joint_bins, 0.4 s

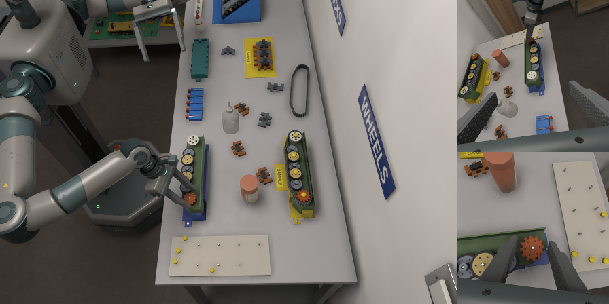R joints 87 73 -88 119 -115 74 58, 608 -442 109, 46 -7 -89, -16 -99 0, 54. L joints 77 31 -42 132 -94 84 10, 486 -6 331, 26 -71 -66, -96 -16 -22, 128. Torso joints 735. Base. Camera 844 -901 1122, -10 53 -84, 99 10 -6

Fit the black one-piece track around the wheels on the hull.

142 127 138 126 145 146 121 107 128 128 128 128 128 128 128 255 128 128 128 128
